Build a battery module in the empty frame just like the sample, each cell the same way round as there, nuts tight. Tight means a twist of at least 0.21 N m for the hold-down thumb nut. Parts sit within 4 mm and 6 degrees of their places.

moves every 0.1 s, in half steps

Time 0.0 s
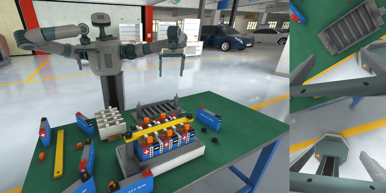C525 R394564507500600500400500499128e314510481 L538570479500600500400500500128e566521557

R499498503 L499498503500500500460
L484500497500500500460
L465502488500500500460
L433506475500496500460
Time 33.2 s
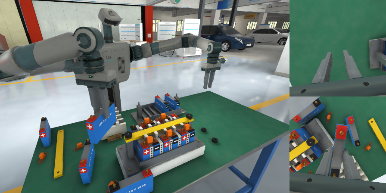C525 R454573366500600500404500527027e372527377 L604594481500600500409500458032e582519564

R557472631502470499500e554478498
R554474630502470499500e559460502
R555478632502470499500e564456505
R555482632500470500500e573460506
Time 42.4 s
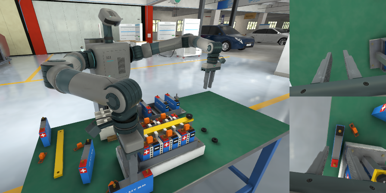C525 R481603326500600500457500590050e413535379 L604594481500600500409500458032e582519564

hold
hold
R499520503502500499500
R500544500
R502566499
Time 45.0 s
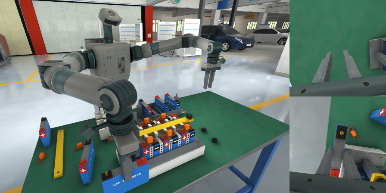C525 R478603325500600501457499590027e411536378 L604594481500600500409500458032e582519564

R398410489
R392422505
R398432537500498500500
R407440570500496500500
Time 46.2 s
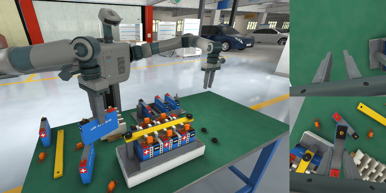C525 R450579367500600500425500566027e366525378 L604594481500600500409500458032e582519564

R542480631500452500500e539482496
R550482629500452500500e555480495
R557484627502450499500e570480495
R561484625502450499500e580480495
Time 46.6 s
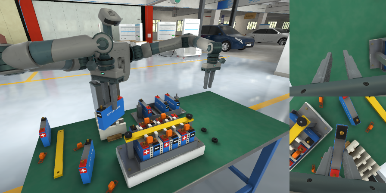C525 R458577388500600500409500542027e373522378 L604594481500600500409500458032e582519563

R565484624502452499500e589480497
R566486622502452499500e599480500
R570486620502452499500e606480504
R571486618500452500500e614478510
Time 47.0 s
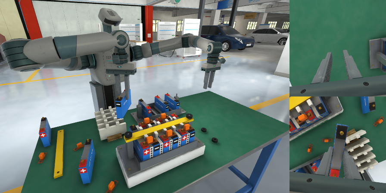C525 R469575408500600500401500515027e388518378 L604594481500600500409500458032e582519563

R573488617500452500500e620482514
R573490615500452500500e622484520
R571492616502452499500e622488526
R570496614501454497500e622492533
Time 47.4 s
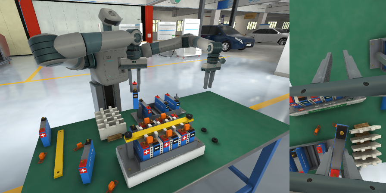C525 R482574428499600500401499487027e408515381 L604594481500600500409500458032e582519564

R570500614501454497500e623496538
R570506614499456498500e625500544
R570516614500462500500e625504550
R569528610500472500500e620512554
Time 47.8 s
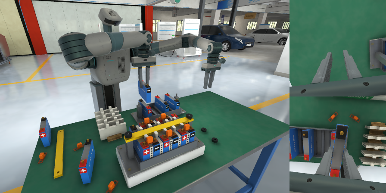C525 R494577447500600500407499463027e430514388 L604594481500600500409500458032e582519564

R560546596502482499500e601524547
R546564578e582536539
R526584548
R512596524
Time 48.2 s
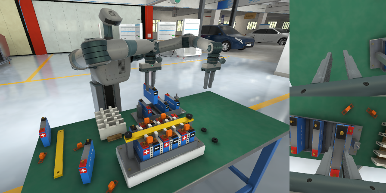C525 R502589459500600500409500458027e445519396 L604594481500600500409500458032e582519563

R500586506
R496564499
R496534499
hold
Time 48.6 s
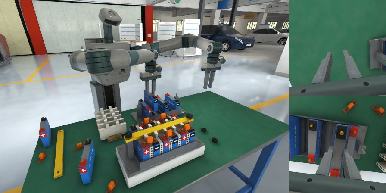C525 R503600460500600501409500458027e447528395 L604594481500600500409500458032e582519563

hold
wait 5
R496494499
hold
hold
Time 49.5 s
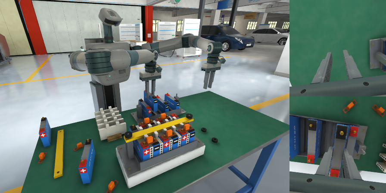C525 R502600459500600501409500458027e447528395 L604594481500600500409500458032e582519563

hold
R498506501
R498518501499500498500
R498526501
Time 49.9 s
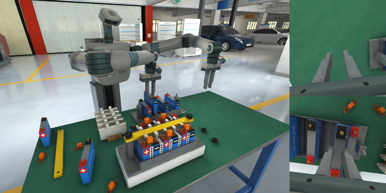C525 R502602459500600500409500458027e447529395 L604594481500600500409500458032e582519563

R498524501
R498520501
R498518501
R498524501
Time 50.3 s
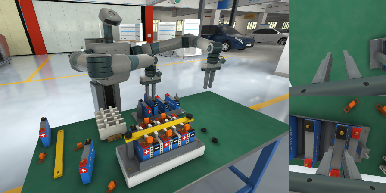C525 R503607459501600500409501458027e447532395 L604594481500600500409500458032e582519563

R498532501
R498536501
R497534499
R496526501
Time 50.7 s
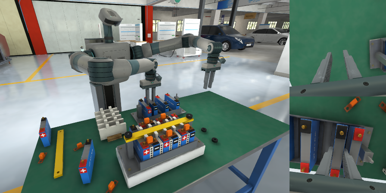C525 R503614459500600500409501458027e448537395 L604594481500600500409500458032e582519563

R496518501
R496508501
hold
hold
hold
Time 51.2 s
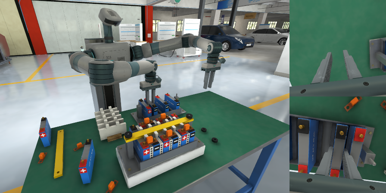C525 R503616459500600500409500458027e448538395 L604594481500600500409500458032e582519564

R498500501500500500510
R498494501500500500505
R498476501
R496452499e496464499
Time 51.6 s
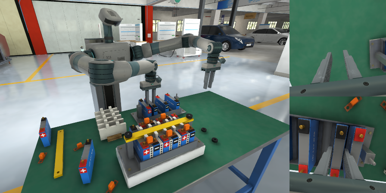C525 R503615459500600500409500458032e448538395 L604594481500600500409500458032e582519563

R490424495
R479406488
R455404470
R427416450500498500518
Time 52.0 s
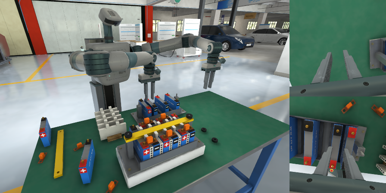C525 R500601457501600500409501458032e444528393 L604594481500600500409500458032e582519563

R405434432
R391450421
R384464419e363484447
R383472418499498503500e359492453
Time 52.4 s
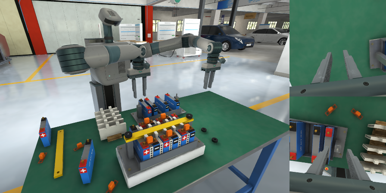C525 R483592445501600500410501457050e424523384 L604594481500600500409500458032e582519563

R381476418e351494460
R380480419499498503500e345502468
R378482421500498500500e337508476
R375484424501498502500e336516485
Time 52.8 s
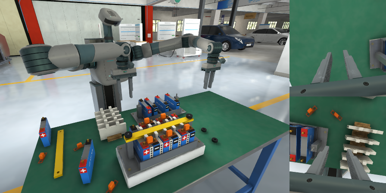C525 R464588431501600500410501456050e397523378 L604594481500600500409500458032e582519564

R372486429501498502500e333518497
R370486434e333518509
R366484442499496503500e332518520
R365484446e334520532
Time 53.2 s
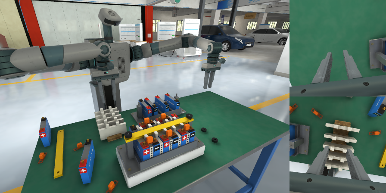C525 R442586419501600500411501455050e368526378 L604594481500600500409500458032e582519563

R361484454e334522545
R361484458
R359484465500498500500
R359484472
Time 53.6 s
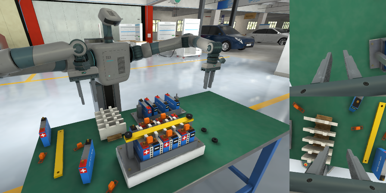C525 R419583411501600500411501454050e338530387 L604594481500600500409500458032e582519563

R357484479499498503500
R356484483499498503500
R355488487
R356492489501498502500
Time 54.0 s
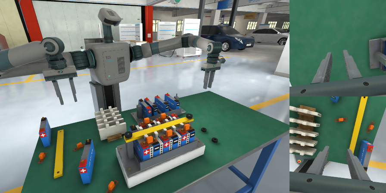C525 R395581408501600500412501452050e313538404 L604594481500600500409500458032e582519563

R355502492501498502500
R357516491501496502500
R363538493e411536642
R376560491499498503500e419508648
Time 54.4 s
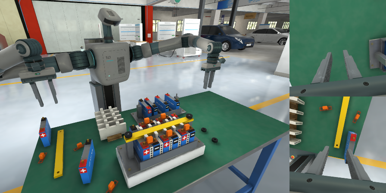C525 R374582406501600501413502451050e294546428 L604594481500600500409500458032e582519563

R400580494e439490631
R425592495e458486604
R455584498
R479568498
